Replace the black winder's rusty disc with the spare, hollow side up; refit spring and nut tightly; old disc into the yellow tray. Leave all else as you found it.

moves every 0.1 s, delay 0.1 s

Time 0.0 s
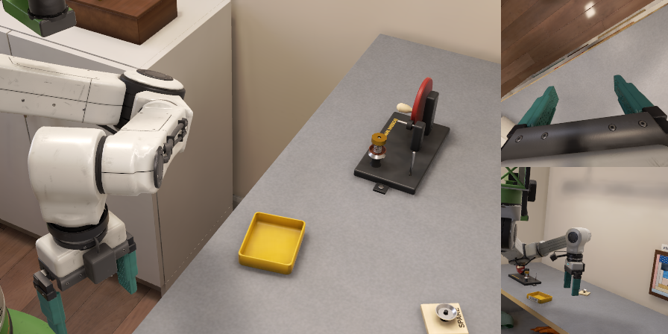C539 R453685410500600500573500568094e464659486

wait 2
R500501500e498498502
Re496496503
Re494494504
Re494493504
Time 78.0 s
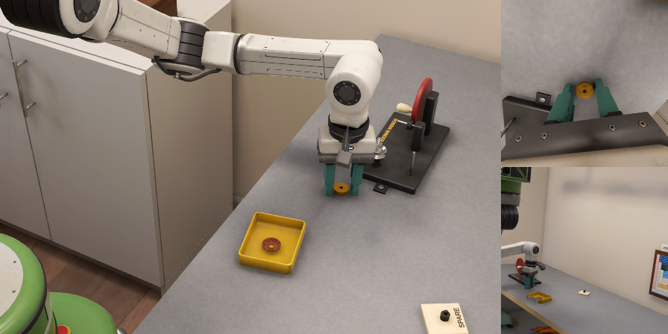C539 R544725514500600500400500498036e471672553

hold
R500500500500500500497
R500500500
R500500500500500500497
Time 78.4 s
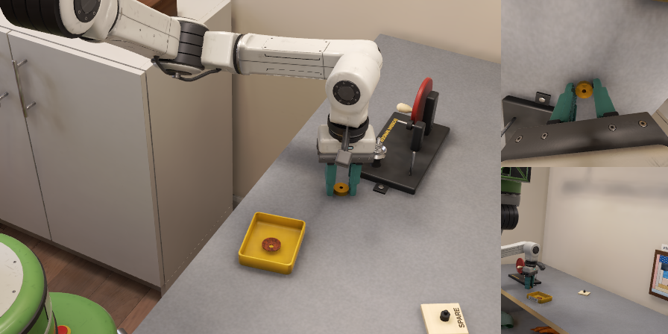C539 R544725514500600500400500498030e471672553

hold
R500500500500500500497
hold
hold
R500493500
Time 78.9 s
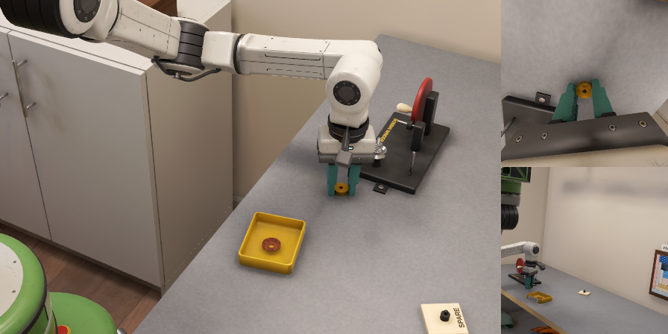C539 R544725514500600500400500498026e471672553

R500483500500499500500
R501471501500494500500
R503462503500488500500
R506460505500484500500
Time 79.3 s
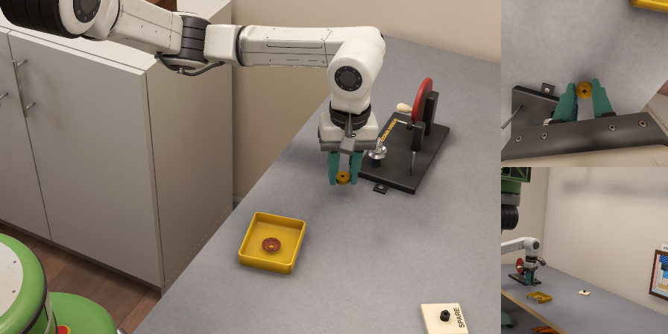C539 R545714515500600500401500490026e473669555

R509464508500482500500
R514471513500482500500
R519479518500482500500
R524489523500482500500
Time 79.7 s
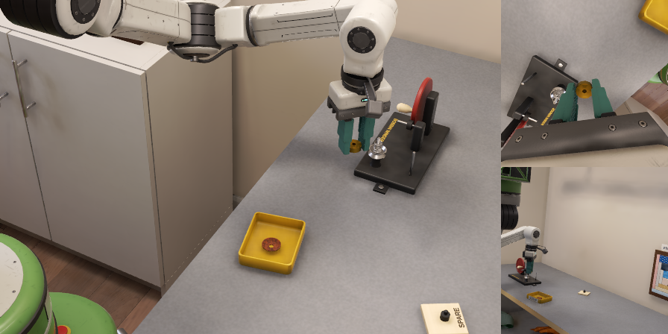C539 R552701522500600500408500460026e478664556

R529498527500483500500
R526505524500487500500
R517511516501493500500
R508511508
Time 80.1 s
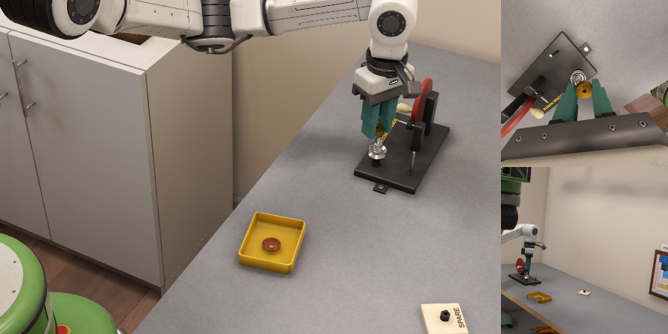C539 R561703530500600500415500447026e483660554

R503506503
hold
hold
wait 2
R500501499
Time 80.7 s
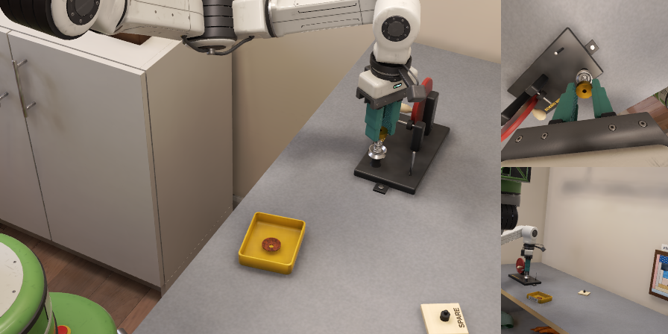C539 R562705531500600500415500447026e484660554

R500502499
R500503500
R500504500
R499504500
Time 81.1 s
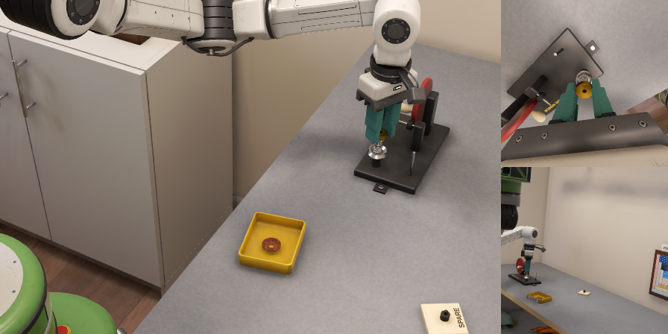C539 R562706530500600500415500447026e483661554

R499504500
R500503500
R500502500
hold
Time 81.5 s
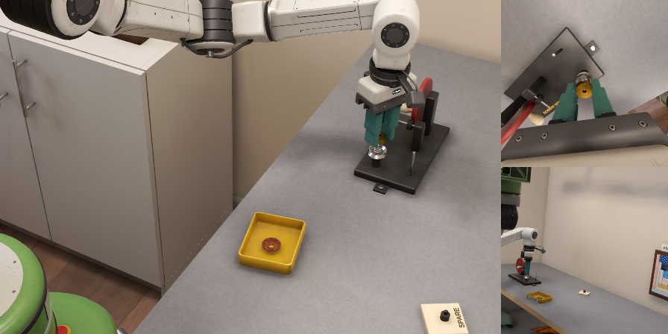C539 R562707530500600500415500447026e483662554

hold
R500501499500521500490
R500501499500542500490
R500500500500551500490
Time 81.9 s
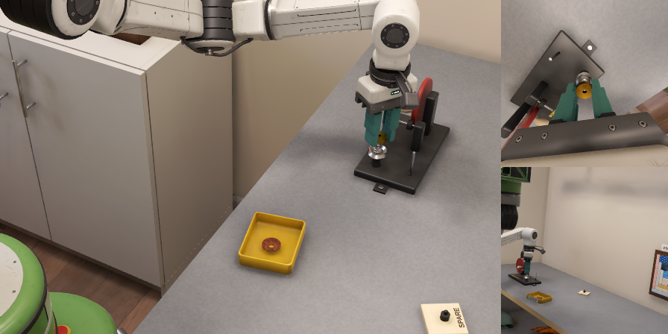C539 R562708530500600501403500474026e483659555

R500500500499551500500
R500500500500551500500e500495503
R500500500500551500500e500500500
R500500500500552500500e500503498
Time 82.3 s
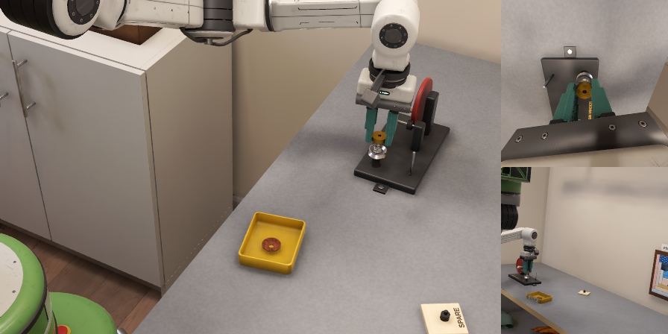C539 R562708530500600500412500547025e483657557

R500500500500552500500e500502499
R500500500500551500500e500499500
R500500500500551500500e500500500
R500500500500551500500
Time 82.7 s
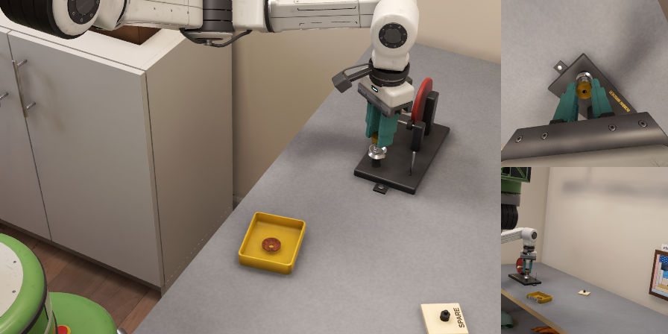C539 R562708530500600500469500595025e483657557

R500500500500552500500e501501499
R500500500500552500500
R500500499500551500500e501501499
R500500499500551500500e501502498
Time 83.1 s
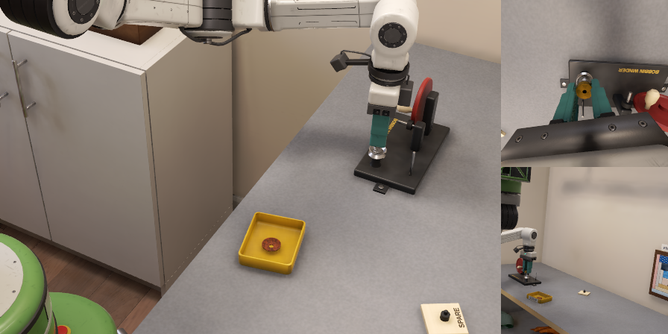C539 R562708531500600500543500590025e483657557

R500500499500552500500e501500499
R500500499500552500500e501500499
R500500499500551500500
R500500499500551500500e501502499
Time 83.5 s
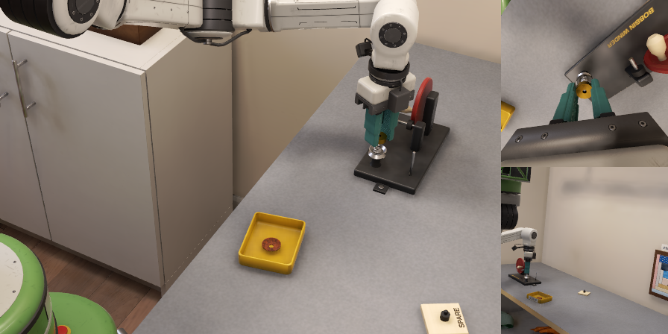C539 R562708531500600500593500536025e483656557

R500500499500552500500e501502499
R500500499500552500500e501504497
R500500499500552500500
R500500499500551500500e500501499
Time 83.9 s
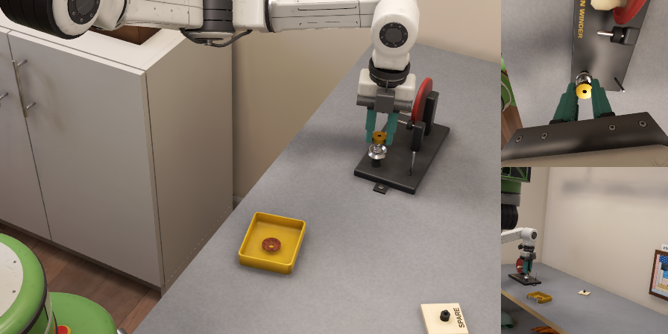C539 R562708531500600500592500462025e483657557

R500500499500551500500e500502499
R499499499500552500500
R499499499500548500500
R499499499500530500500
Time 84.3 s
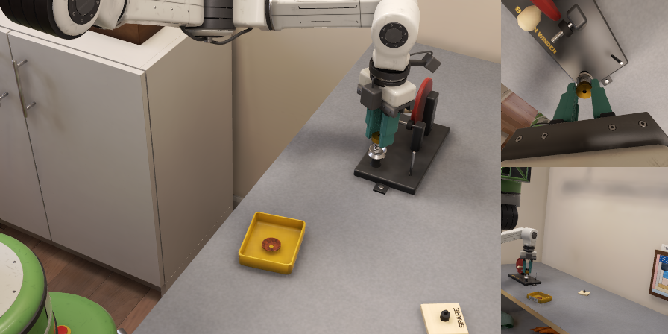C539 R562708531500600500543500410025e484655558

R499499499500512500500
hold
hold
R500499500500500500500
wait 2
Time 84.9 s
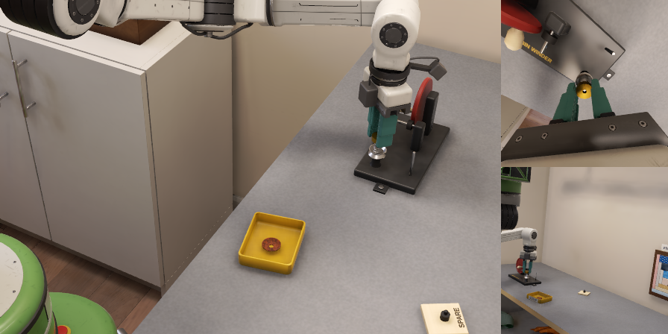C539 R562708531500600500532500405025e484654558

hold
R500500500500500500510
hold
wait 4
R499499500500498500500
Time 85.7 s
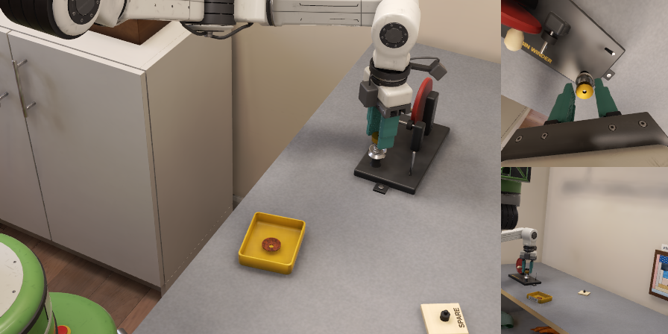C539 R562708531500600500532500405035e484654558

R499499499500481500500e498514493
R499499499500460500500
R500500499500448500500e498518489
R500499501501446500500
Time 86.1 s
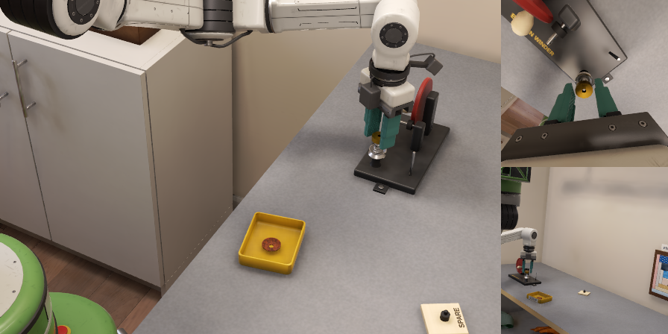C539 R562708530500600500566500425035e483660555

R500500500501446500500
R500500500500446500500
R500500499500445500500
R500500499500445500500
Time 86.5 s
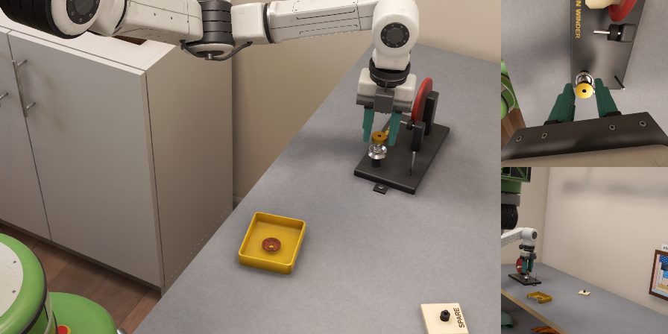C539 R562708530500600500600500495035e483664552

R500499500500446500500
R499499501500446500500e500506496
R500500500500445500500e500502499
R500500500500445500500
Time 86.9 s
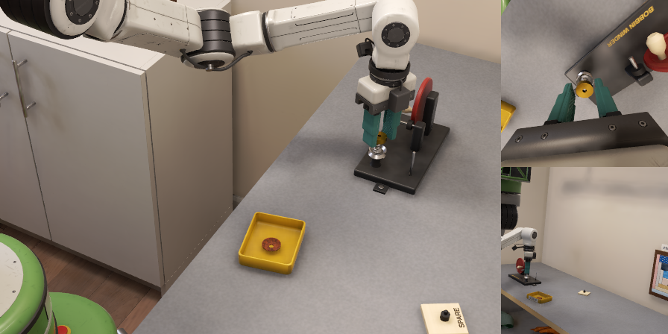C539 R562708530500600500573500569035e483667550

R500499499500446500500e501501499
R499500499500446501500e501497502
R500499501500445500500
R500499500500445500500e500499501
